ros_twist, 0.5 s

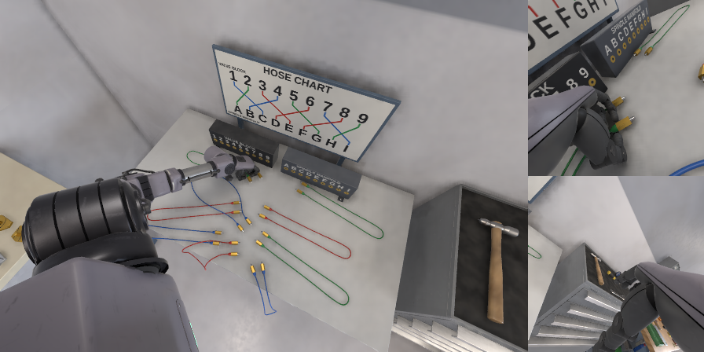R 406 -311 295, 48 -16 -86, 87 20 44, 96, tips 15 -12 123, 26 105 124, 5 106 125, -16 106 122, -40 102 103. L 350 506 -3, 0 -12 -99, -100 -1 0, 10, tips 16 -28 108, 22 -64 109, 5 -43 74, -11 -40 66, -27 -38 59. Base. Head 62 62. Camera 190 57 896, 22 41 -88, 88 -47 0

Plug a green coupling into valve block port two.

right_twist: {linear: {x: 0.000, y: 0.000, z: 0.000}, angular: {x: 0.00, y: 0.00, z: 0.00}}
right_gripper: {position: 0.096}
right_thumb: {thumb_x: 0.000, thumb_y: 0.000, thumb_z: 0.000}
right_index: {index_x: 0.000, index_y: 0.000, index_z: 0.000}
right_middle: {middle_x: 0.000, middle_y: 0.000, middle_z: 0.000}
right_ring: {ring_x: 0.000, ring_y: 0.000, ring_z: 0.000}
right_little: {little_x: 0.000, little_y: 0.000, little_z: 0.000}
left_twist: {linear: {x: 0.000, y: 0.000, z: 0.000}, angular: {x: 0.00, y: 0.00, z: 0.00}}
left_gripper: {position: 0.002}
left_thumb: {thumb_x: 0.001, thumb_y: -0.003, thumb_z: 0.001}
left_index: {index_x: -0.001, index_y: 0.010, index_z: 0.002}
left_middle: {middle_x: 0.000, middle_y: 0.000, middle_z: 0.000}
left_ring: {ring_x: 0.000, ring_y: 0.000, ring_z: 0.000}
left_little: {little_x: 0.000, little_y: 0.000, little_z: 0.000}
cmd_vel: {linear: {x: 0.000, y: 0.000}, angular: {z: 0.000}}
head: {pan: 0.00, tilt: 0.00}
